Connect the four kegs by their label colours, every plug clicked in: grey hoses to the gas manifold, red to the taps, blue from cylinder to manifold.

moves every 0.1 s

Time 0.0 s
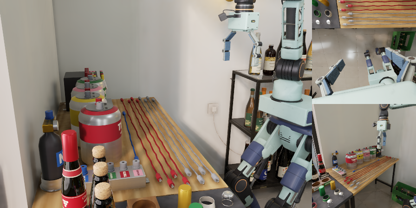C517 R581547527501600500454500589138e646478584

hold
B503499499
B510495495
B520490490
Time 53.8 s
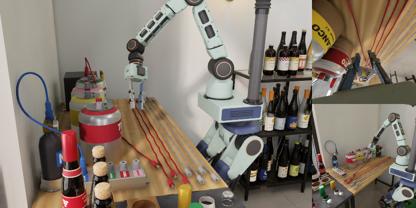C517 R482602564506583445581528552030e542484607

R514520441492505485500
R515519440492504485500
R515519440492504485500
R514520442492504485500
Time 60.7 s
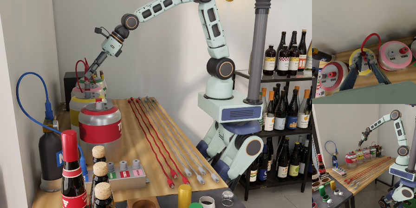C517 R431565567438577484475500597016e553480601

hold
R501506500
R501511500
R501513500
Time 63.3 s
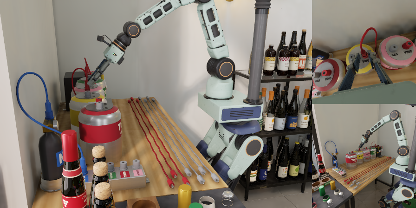C517 R434573568438577484475500597030e552481601

R526489508503499499500
R536491514507497497500
R543494520512495495500
R549498525517492493500
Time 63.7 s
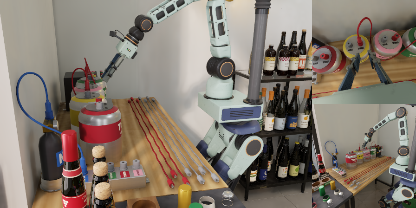C517 R451570575442581491469488594030e565477605

R552501530522490492500
R549505534524489492500
R543509538524488491500
R528514545523488491500
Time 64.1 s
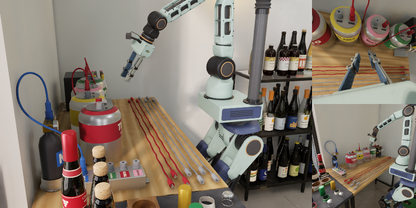C517 R471572590452587511451463579030e579476610

R514519552523487491500
R503524556522486490500
R497526558520486490500
R494526559519486490500
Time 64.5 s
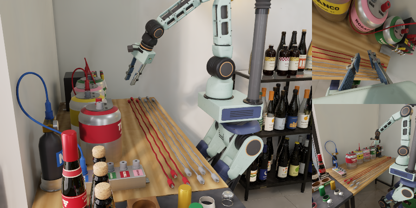C517 R472583615460587529430450552030e575476609

R494527561520485489500
R494526560519485488500
R494526561518486488500
R494526560517487487500
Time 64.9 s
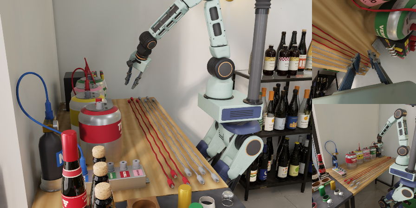C517 R469594642467583544413455521030e560478607

R494526560517487486500
R493527561518487485500
R494527561518488485500
R494527559518489484500
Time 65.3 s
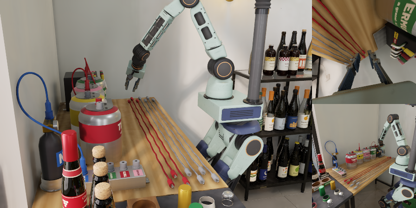C517 R466606668477577560403475494030e540485607

R493528558518489484500
R493529552516491486500e450536494
R495529542513493490500
R496530529509495494500
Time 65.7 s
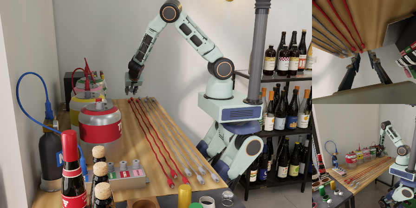C517 R464619689483566573402498479030e519500606

R497528517505498497500
R498522509
R498514503
R499506500
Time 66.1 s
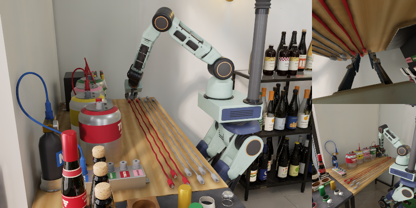C517 R464627693483564575403500478030e510510605

hold
R499500500
hold
R500501501
R498502508
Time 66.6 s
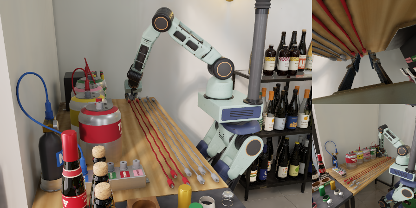C517 R463627693483564575403500478030e510510605

R494505515
R492508520
R492510521500500500497
R493511516
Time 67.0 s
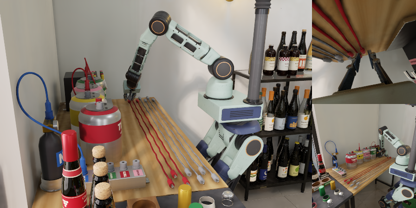C517 R461630700483564575402500478030e506515610

R494513508
R497511502
R498508500
R499504499
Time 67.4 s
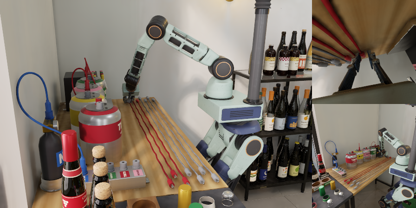C517 R459635703483564575402500478027e503519611

hold
hold
R499503499500500500490
R499503499499500500490
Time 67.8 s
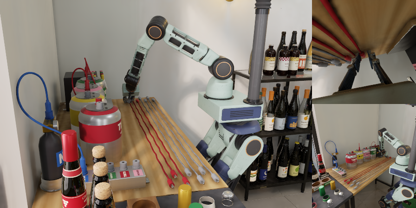C517 R459635703483564575402500478026e503520610

R499503499499500500490
R499502500499500500482
hold
hold
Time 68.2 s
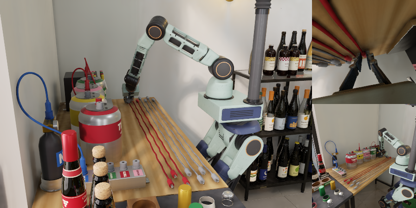C517 R459635703483564575402500478017e503520611

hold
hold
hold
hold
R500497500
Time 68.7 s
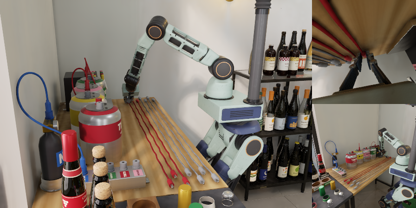C517 R459635703483564575402500478016e503520611

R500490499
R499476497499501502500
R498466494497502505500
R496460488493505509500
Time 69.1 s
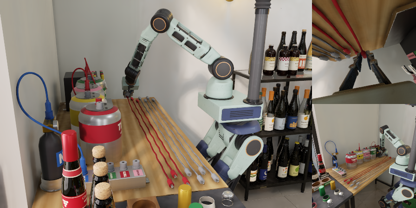C517 R458624701481566573402494480018e509511611

R493457482490509513500
R492454477487512516500
R491455474485513519500
R490456474486514520500
